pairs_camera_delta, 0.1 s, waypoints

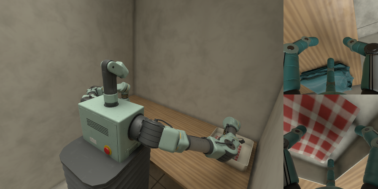R 571 405 928, 3 92 39, -71 29 -64, 111, tips 0 -64 147, 55 32 147, -55 32 147. L -146 165 1167, -2 94 35, -57 28 -77, 60, tips 0 38 147, 33 -19 146, -32 -19 146. Base. Camera 1531, 2 -93 -36

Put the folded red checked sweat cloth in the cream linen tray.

R: position x=+2 y=-39 z=-13 rotation rx=+4.4 ry=+1.5 rz=-3.9 grip=+10 thumb thumb_x=+0 thumb_y=-4 thumb_z=+0 index index_x=+3 index_y=+2 index_z=+0 middle middle_x=-4 middle_y=+3 middle_z=+0 | L: position x=+0 y=+0 z=+0 rotation rx=+0.0 ry=+0.0 rz=-0.1 grip=-1 thumb thumb_x=+0 thumb_y=+0 thumb_z=-1 index index_x=+0 index_y=+0 index_z=+0 middle middle_x=+1 middle_y=+1 middle_z=+0 | base forward=+0 left=+0 turn_left=+0.0
